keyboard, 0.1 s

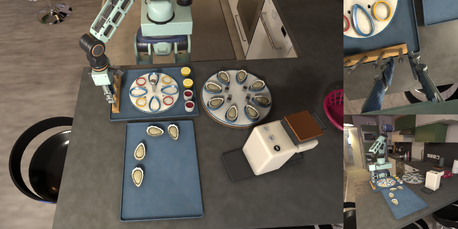R -279 853 649, 1 100 0, 10 0 -99, 36. Base. Camera 973, -1 84 54, 100 1 0

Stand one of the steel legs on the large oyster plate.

> f5
